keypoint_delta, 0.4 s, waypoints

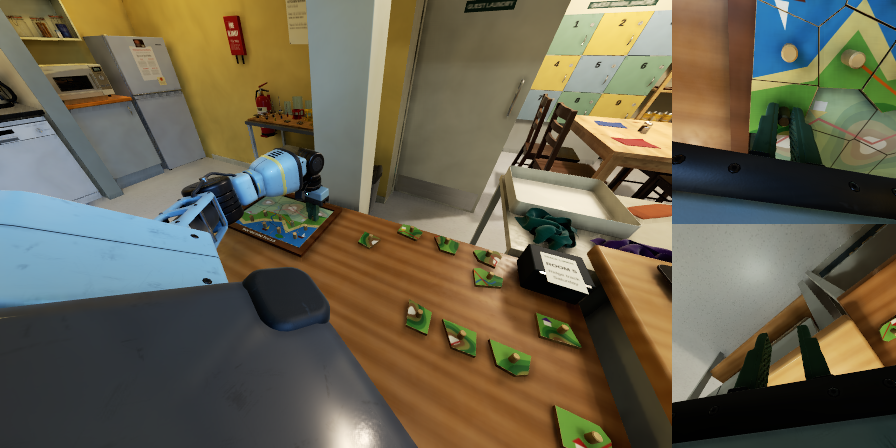R 427 273 -237, 0 100 0, -56 0 83, 30. L -82 478 660, 0 100 0, -85 0 53, 14. Base. Head 56 38. Camera 513, 0 61 79, 100 0 0

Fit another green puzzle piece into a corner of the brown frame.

L499498500486500509514500491 B500500500 E500500
